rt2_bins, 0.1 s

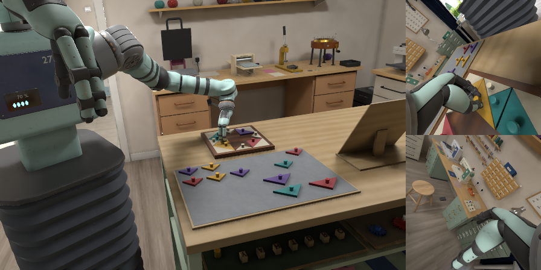R 502 -44 443, 0 0 -100, 100 0 0, 81, tips 13 -10 103, 18 89 104, 3 90 105. L 2 616 32, 0 1 -100, -66 75 1, 4, tips 13 -30 105, 20 -48 105, 5 -46 104. Base. Camera 829 -135 522, -73 57 -39, 64 77 -6

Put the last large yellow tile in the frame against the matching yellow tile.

0 128 128 128 128 128 128 0 128 128 128 128 128 128 128 128 128 128 127 127 128 128 128 255 128 128 128 128 128 128 128 128 128 128 128 128
